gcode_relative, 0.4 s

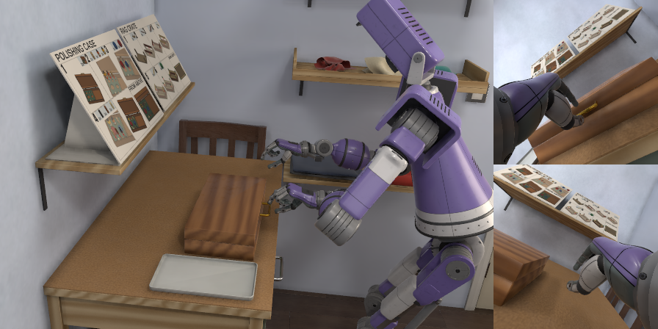R 568 -135 115, 63 37 -68, 67 20 72, 15, tips 15 26 124, 15 68 125, 6 44 75, -10 40 66. L 437 139 86, 73 22 -65, -62 -19 -76, 11, tips 15 -28 124, 15 -65 125, 7 -43 75, -10 -40 66. Base. Camera 15 1474 826, 34 -85 -39, -92 -39 5

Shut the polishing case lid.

T1 G91 G1 X-3.1 Y-0.4 Z2.7 A0.0 B0.0 C0.0 S18.8
T1 M100 (thumb) 0.9 -2.2 0.0
T1 M100 (index) -0.1 3.2 0.0
T2 G91 G1 X-14.1 Y0.0 Z10.2 A-1.0 B0.3 C-1.6 S16.2
T2 M100 (thumb) 0.9 2.8 0.0
T2 M100 (index) 0.1 -3.7 0.0
